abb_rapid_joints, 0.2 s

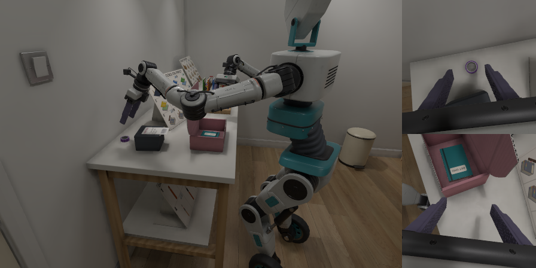R joints 63 19 -54 100 -98 89 -21, 436 47 927, -4 53 -84, 100 2 -4, 97. L joints 66 52 -47 72 -130 84 37, 640 497 925, 44 22 -87, 46 -89 1, 70. Torso joints 309. Base. Camera -231 1005 1289, 58 -70 -42, -77 -64 1
T_ROB_R: MoveAbsJ [63.4,19.3,-53.8,99.6,-98.5,89.2,-20.5], vmax, fine, tool0;
T_ROB_R: g_MoveTo 97.0;
T_ROB_L: MoveAbsJ [66.4,52.1,-46.6,72.0,-129.5,83.9,36.8], vmax, fine, tool0;
T_ROB_L: g_MoveTo 69.9;
Set_torso [309.4];
Set_base [0.0,0.0,0.0];

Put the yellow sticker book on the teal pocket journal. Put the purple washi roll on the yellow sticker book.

T_ROB_R: MoveAbsJ [61.8,27.3,-50.1,100.6,-97.2,88.8,-17.3], vmax, fine, tool0;
T_ROB_L: MoveAbsJ [65.6,48.9,-48.0,65.7,-132.1,78.1,35.1], vmax, fine, tool0;
